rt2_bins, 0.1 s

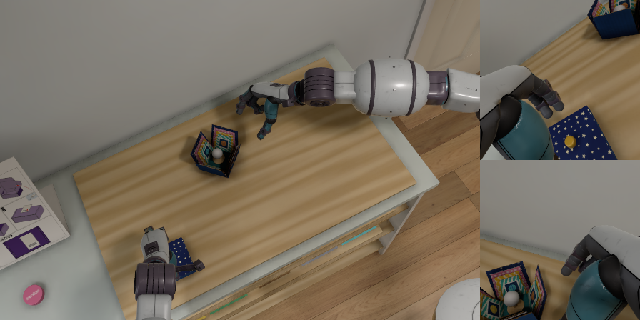R 928 -12 139, 1 57 -82, 100 -1 0, 54, tips 22 7 153, 22 109 155, 9 54 93. L 762 396 83, -1 0 -100, -98 19 1, 87, tips 21 -4 153, 34 -112 155, 9 -112 154. Base. Camera 310 350 1342, 40 -20 -90, -59 -80 -9

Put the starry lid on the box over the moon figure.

0 128 128 128 128 128 128 138 128 128 128 128 128 128 128 128 128 128 128 128 128 128 128 26 128 131 128 128 126 128 128 125 128 128 128 128
